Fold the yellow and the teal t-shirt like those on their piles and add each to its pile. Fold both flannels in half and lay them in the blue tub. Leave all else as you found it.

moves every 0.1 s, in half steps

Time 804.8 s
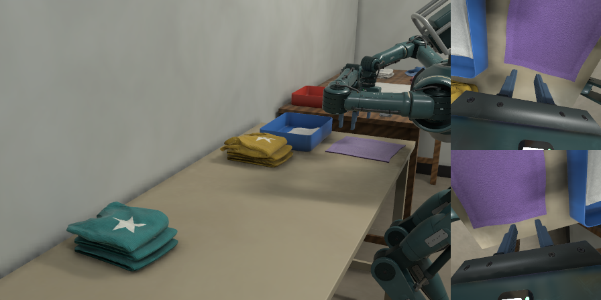C518 R641651817493600499413495550038e705583860 L615650771498600507587505451037e587606698

R550528474499502496500 L546528474496502495500
R545534476498502494503 L541534477495502498500
R539536478500502494500 L536536481
R534534482 L531534485497502499500
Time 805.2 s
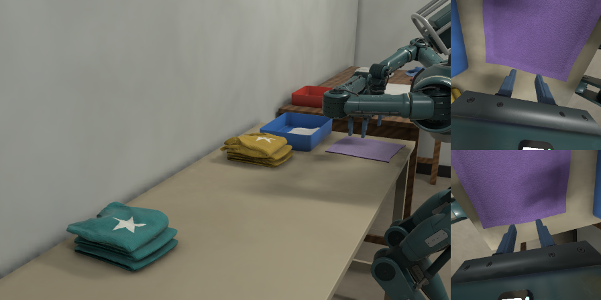C518 R650658811496600498414498551041e707586861 L623658766499600504586503449039e588609698

R520520489499502498500 L518520490
hold
R500502500 L500502500499500498500
hold
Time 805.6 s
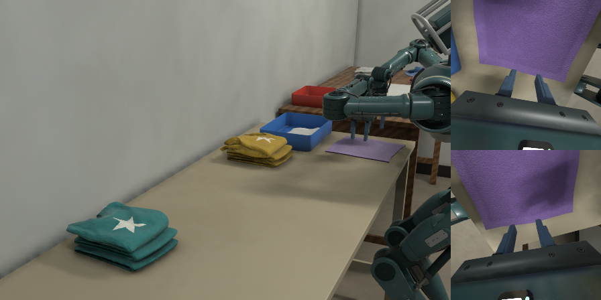C518 R652660811497600498414498552041e707587861 L625659765501600504586501449039e588611698

hold
L500498500
hold
hold
hold
